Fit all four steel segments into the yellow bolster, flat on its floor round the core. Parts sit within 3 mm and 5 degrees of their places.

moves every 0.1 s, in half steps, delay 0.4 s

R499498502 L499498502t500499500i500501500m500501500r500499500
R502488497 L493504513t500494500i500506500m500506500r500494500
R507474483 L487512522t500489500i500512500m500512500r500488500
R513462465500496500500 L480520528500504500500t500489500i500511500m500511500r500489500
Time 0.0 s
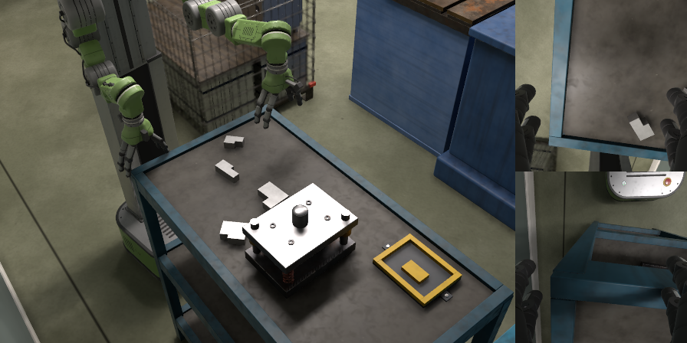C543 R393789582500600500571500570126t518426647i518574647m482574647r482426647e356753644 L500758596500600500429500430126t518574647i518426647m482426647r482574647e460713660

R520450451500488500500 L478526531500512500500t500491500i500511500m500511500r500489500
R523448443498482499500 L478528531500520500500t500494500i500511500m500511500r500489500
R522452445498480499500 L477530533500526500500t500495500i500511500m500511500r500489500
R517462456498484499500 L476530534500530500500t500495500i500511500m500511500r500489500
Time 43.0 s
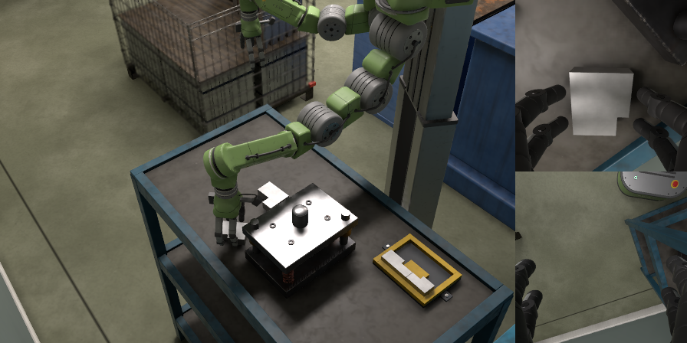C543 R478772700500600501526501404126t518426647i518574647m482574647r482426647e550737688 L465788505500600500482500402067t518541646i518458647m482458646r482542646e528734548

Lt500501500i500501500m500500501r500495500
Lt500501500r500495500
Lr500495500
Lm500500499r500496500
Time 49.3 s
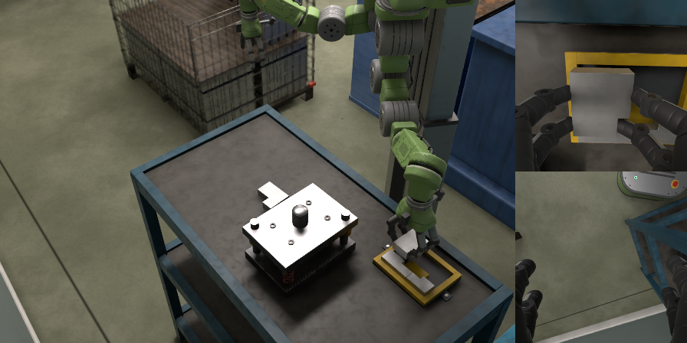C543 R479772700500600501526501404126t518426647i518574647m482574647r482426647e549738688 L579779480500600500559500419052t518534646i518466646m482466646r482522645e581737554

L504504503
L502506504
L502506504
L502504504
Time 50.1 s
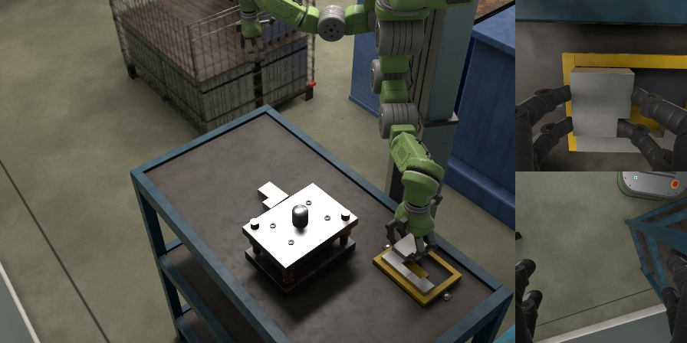C543 R479772700500600501526501404126t518426647i518574647m482574647r482426647e549738688 L579783480502600501559500419052t518534646i518466646m482466646r482522645e580739554

L504506503
L502502504
L502498504
hold
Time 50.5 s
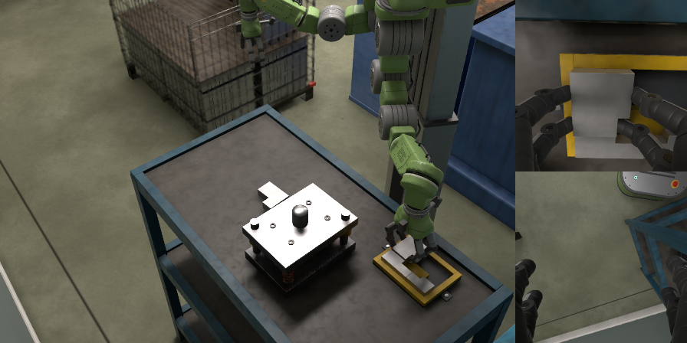C543 R478772700500600501526501404126t518426647i518574647m482574647r482426647e549738688 L579785480501600501559500419052t518534646i518466646m482466646r482522645e580741555

hold
L501500502t500482496i500527493m500526493r500476491
Lt500499500i500500501m500501500r500499500
L502498504t500501500i500499500m500499500r500501500
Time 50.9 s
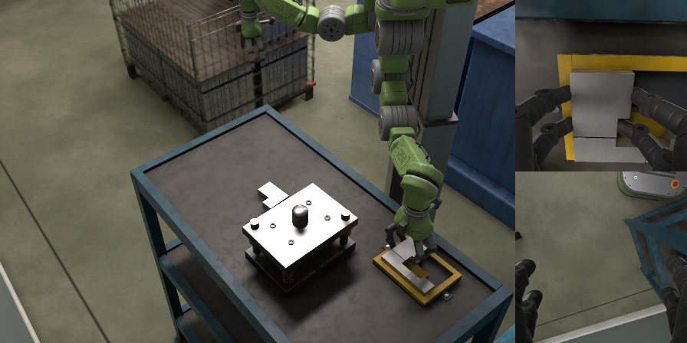C543 R479772700500600501526501404126t518426647i518574647m482574647r482426647e549738688 L579786480501600501559500419052t518534646i518466646m482466646r482522645e580742555

L502494504t500501500i500499500m500499500r500501500
L501480502t500501500i500499500m500499500r500501500
L500458500t500502500i500498500m500498500r500501500
L492436493500508500500t500508500i500492500m500492500r500513500
L480420484500516500500t500507500i500493500m500493500r500518500
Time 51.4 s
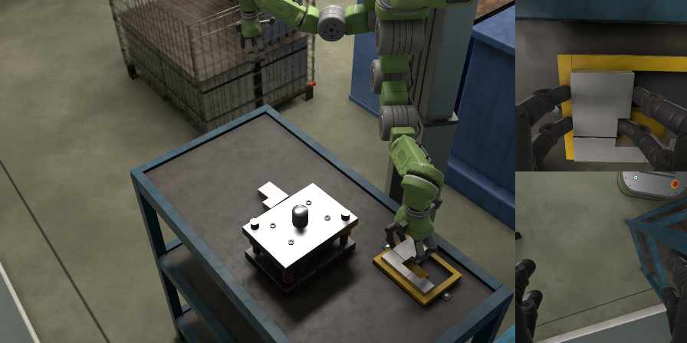C543 R479772700500600501526501404126t518426647i518574647m482574647r482426647e549738688 L579786480501600501559500419057t518537646i518464647m482464646r482525646e580741554

L463416470500520500500t500504500
L450418459500522500500i500499500
L442422452501524502500
L438426449499524503500m500500501
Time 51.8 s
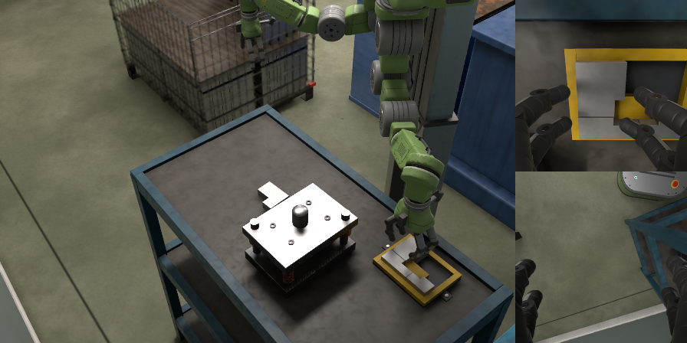C543 R479772700500600501526501404126t518426647i518574647m482574647r482426647e549738688 L577776479502600501555500417066t518542646i518459647m482459646r482532646e580737553

L438428449498524501500
L436428453498524501500
L429430461498524501500
L422436474498524501500
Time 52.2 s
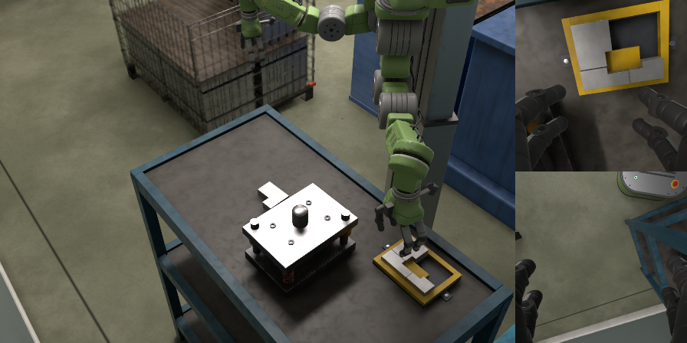C543 R479772700500600500526501404126t518426647i518574647m482574647r482426647e549738688 L566759469501600501541501409071t518544646i518457647m482456646r482543646e576722543

L413450499498524501500
L406464524498522501500
L407480546499522503500
L411490558499524503500
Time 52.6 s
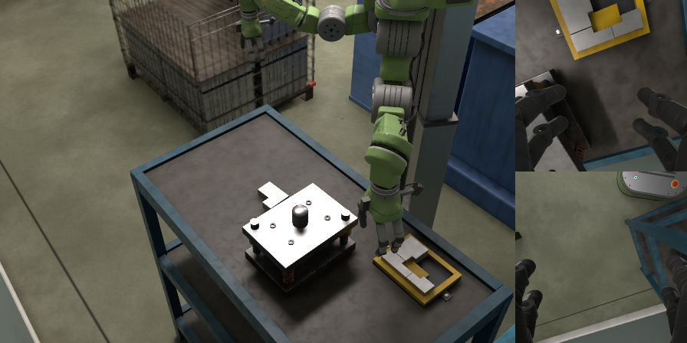C543 R479772700500600501526501404126t518426647i518574647m482574647r482426647e549738688 L551745460502600501523501403071t518544646i518457647m482456647r482543646e569708531

L414496565498524501500
L414498565500524500500
L414498565501524502500
L414498565501524502500
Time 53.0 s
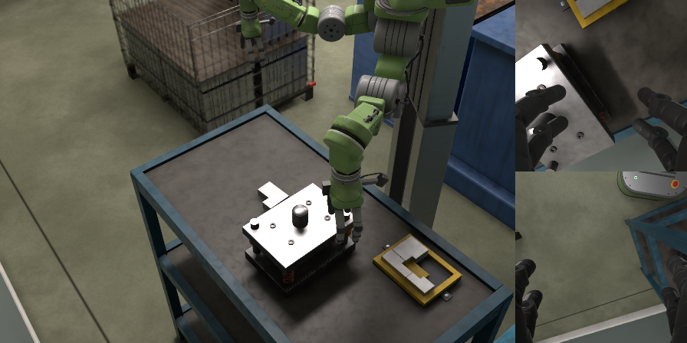C543 R478772700500600501526501404126t518426647i518574647m482574647r482426647e549738688 L531739465501600501506501400071t518544646i518457647m482456647r482543646e559701531

L414498565501524502500
L414498565501524502500
L414498565501524502500
L415500566501524502500
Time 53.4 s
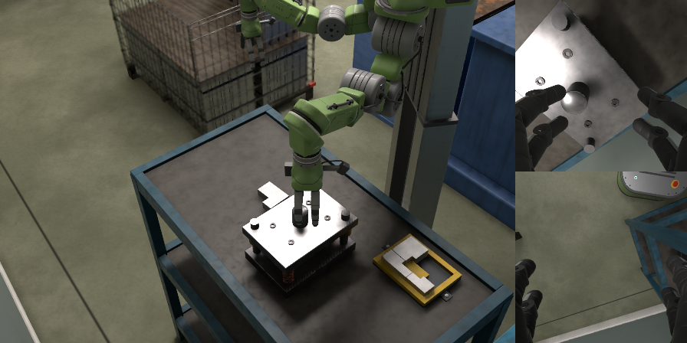C543 R479772700500600501526501404126t518426647i518574647m482574647r482426647e549738688 L512738479501600500488500401071t518544646i518457647m482456647r482543646e552702539

L422506574501524502500
L435518581501524502500
L460536585499524503500
L487550589501522502500
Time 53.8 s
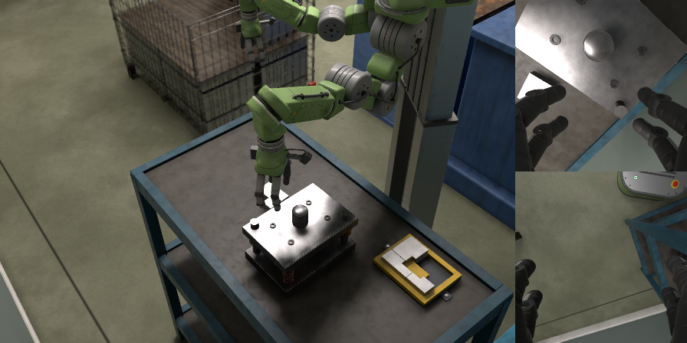C543 R478772700500600501526501404126t518426647i518574647m482574647r482426647e549738688 L493739492501600500470500404071t518544646i518457647m482456647r482543646e543702544

L509560588500524500500
L524564582500524500500
L529568580503524501500
L530570577503524501500
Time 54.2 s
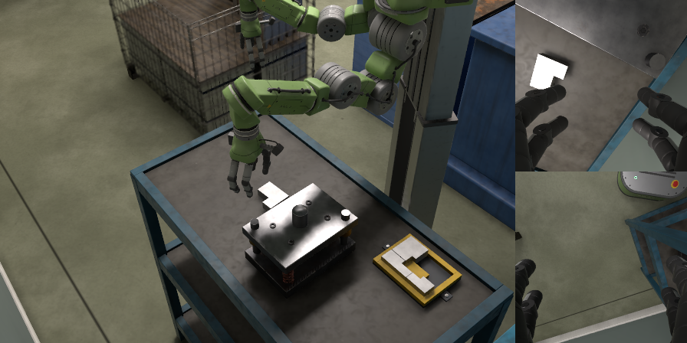C543 R478772700500600501526501404126t518426647i518574647m482574647r482426647e550738688 L480745509500600500454500411071t518544646i518457647m482456647r482543646e538706552

L530570572502522499500
L528566569502520499500
L522558558502518499500
L517552543502516499500
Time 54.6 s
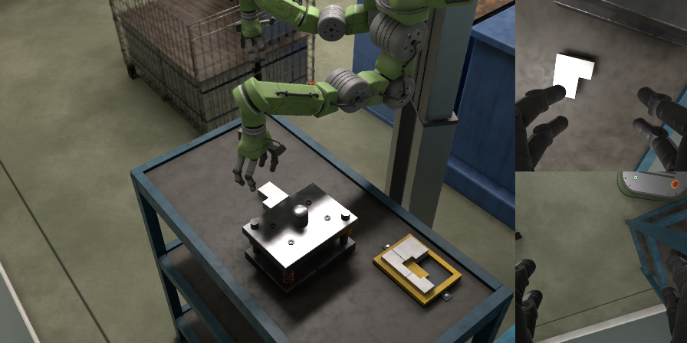C543 R479772700500600501526501404126t518426647i518574647m482574647r482426647e550738688 L484759527500600500439500421071t518544646i518457647m482456647r482543646e546719564

L512542526502510499500
L507532512500506500500
L504516503
hold
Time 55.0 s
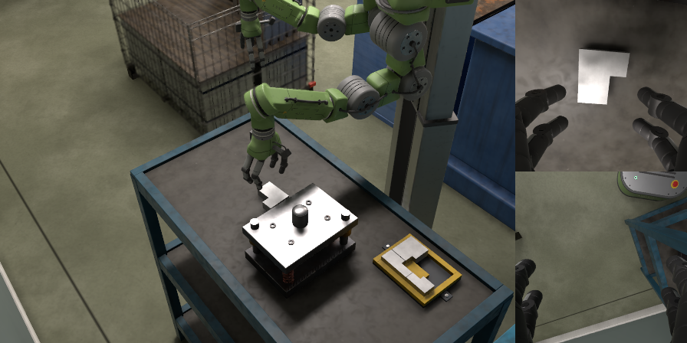C543 R479772700500600501526500404126t518426647i518574647m482574647r482426647e549738688 L489772541500600500428500431071t518544646i518457647m482456647r482543646e555732573

Le490520494
hold
hold
L503498501500500500500
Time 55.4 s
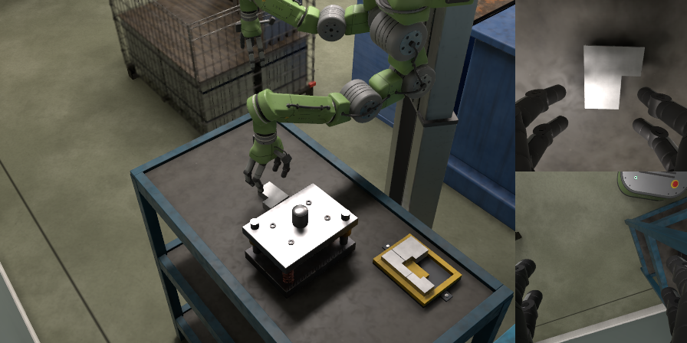C543 R478772700500600500526500404126t518426647i518574647m482574647r482426647e549738688 L490778543500600500425500434071t518544646i518457647m482456647r482543646e558737575

hold
L502500499
hold
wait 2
L502514499t500495501i500505500m500505500r500495501
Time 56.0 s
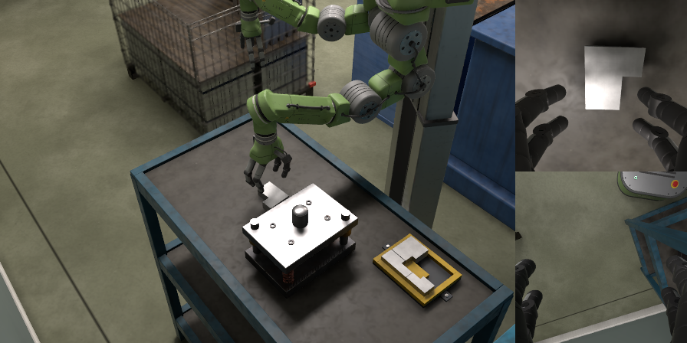C543 R479772700500600500526500404126t518426647i518574647m482574647r482426647e549738688 L491778543500600500425500434071t518544646i518457647m482456647r482543646e558737574

L500530500
L500538500t500495500i500505500m500505500r500495500
L502536499t500495500i500505500m500505500r500495500
L502528499t500495500i500505500m500505500r500495500
L503518501t500495500i500505500m500505500r500495500
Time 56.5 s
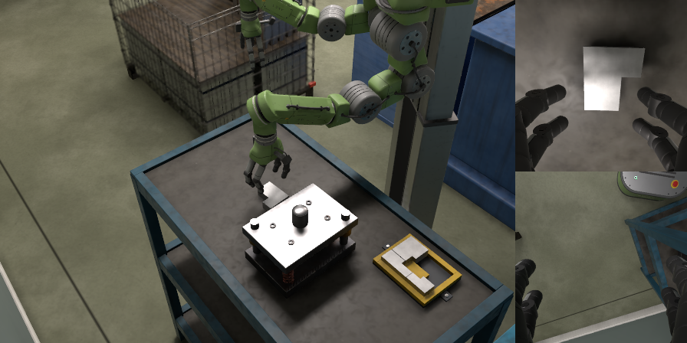C543 R479772700500600500526500404126t518426647i518574647m482574647r482426647e549738688 L490779543500600500425500434069t518543647i518458647m482457647r482542646e557738574

L503510501t500494500i500505500m500505500r500495500
Lt500494500i500505500m500505500r500495500
Lt500494500i500505500m500506500r500495500
Lt500499500i500505500m500506500r500495500
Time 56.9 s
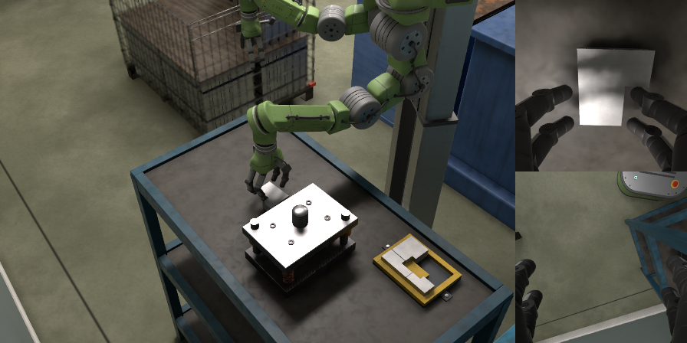C543 R478772700500600500526500404126t518426647i518574647m482574647r482426647e549738688 L490787542500600500425500434055t518536647i518464647m482464647r482536647e558743575

Lt500498499i500502499m500502499r500498499
Lt500484495i500521494m500521494r500480494
Lt500471489i500538484m500538484r500462484
Lt500463483i500548474m500548474r500452474
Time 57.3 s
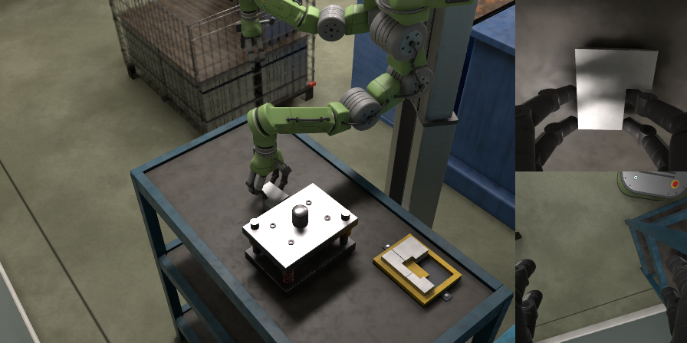C543 R478772700500600500526500404126t518426647i518574647m482574647r482426647e549738688 L490788542500600500425500434044t518530647i518469647m482469647r482530647e558744575

L503494501
L503478501t500465484i500547475r500454475
L502456499
L497426490
L495402478498502501500
L490396460e462440473
L483402443
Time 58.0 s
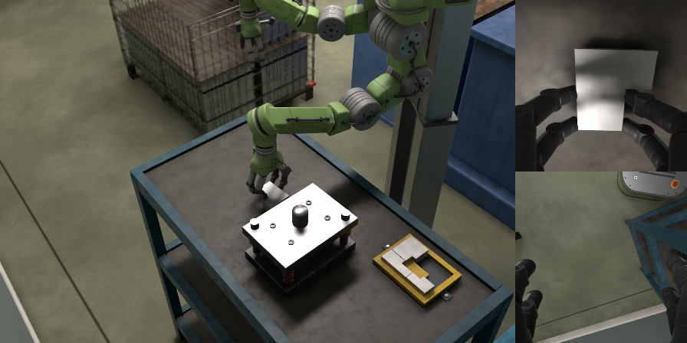C543 R478772700500600501526501404126t518426647i518574647m482574647r482426647e549738688 L490788542500600500425501434040t518527646i518471646m482471646r482527646e558743575

L476412431
L476418422497502499500
L475422420
L478422421497502499500
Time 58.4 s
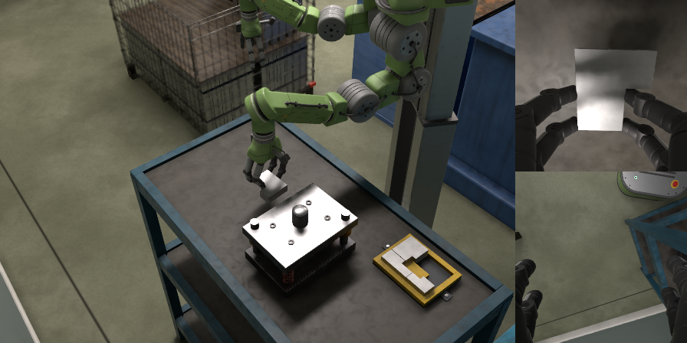C543 R479772700500600501526501404126t518426647i518574647m482574647r482426647e549738688 L489771537499600501424500435040t518527646i518471646m482471646r482527646e554733571

L487422421
L501424418496502500500
L525438416
L548452417
